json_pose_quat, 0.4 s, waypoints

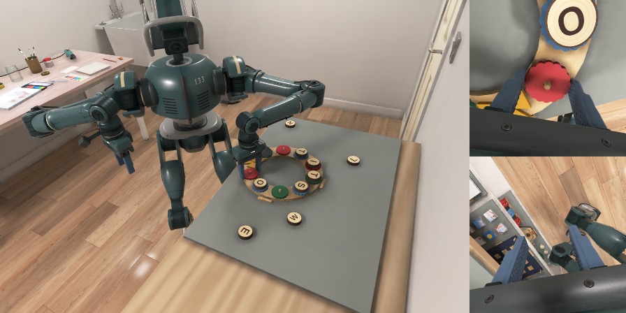R 373 -233 156, 0 0 -100, -84 -54 0, 54. L 393 178 40, 1 0 -100, 29 -96 0, 57. Base. Camera 1196 -4 760, -78 13 -62, 21 97 -7
{"right": {"position": [0.373, -0.233, 0.156], "rotation": [0.001, -0.878, 0.478, 0.002], "gripper": 0.054}, "left": {"position": [0.393, 0.178, 0.040], "rotation": [0.000, -0.989, -0.148, -0.006], "gripper": 0.057}, "base": [0.000, 0.000, 0.000]}

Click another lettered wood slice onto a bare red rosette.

{"right": {"position": [0.374, -0.233, 0.156]}, "left": {"gripper": 0.072}}
